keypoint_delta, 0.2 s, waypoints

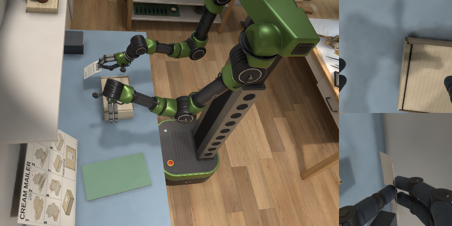R -166 1145 970, -93 34 -16, -34 -94 -6, 0, tips 0 -7 144, 12 6 146, -12 6 146. L -86 1174 735, 1 100 -7, -20 7 98, 125, tips 0 72 146, 12 -70 147, -12 -71 147. Base. Camera 1313, 14 84 53, 99 -17 0

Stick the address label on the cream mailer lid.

R556500457500499497500499497t500507496i500493497m500492497 L500500500501500496499500504t500500500i500500500m500500500 B500500500
